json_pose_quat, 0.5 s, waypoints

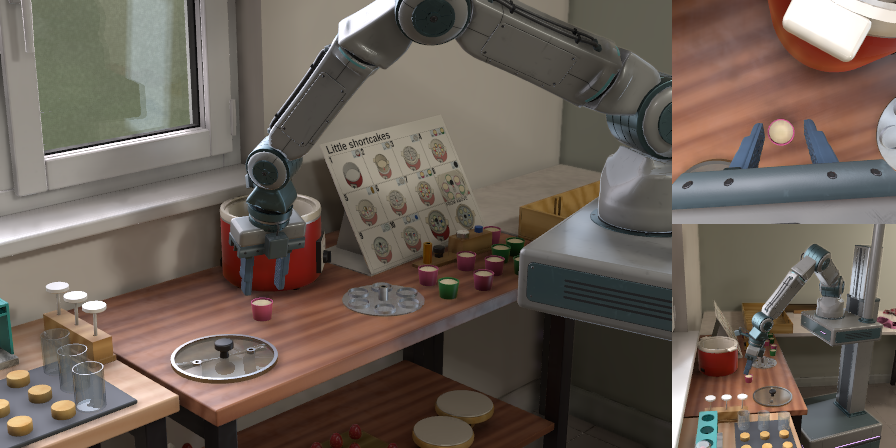R 598 240 738, 23 -13 -96, -50 -87 0, 46. Base. Camera -368 1485 1343, 53 -79 -31, -83 -55 -1
{"arm": {"position": [0.598, 0.240, 0.738], "rotation": [0.035, 0.957, -0.257, 0.130], "gripper": 0.046}, "base": [0.000, 0.000, 0.000]}

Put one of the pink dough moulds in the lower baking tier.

{"arm": {"position": [0.598, 0.245, 0.710], "rotation": [0.036, 0.957, -0.254, 0.132]}}
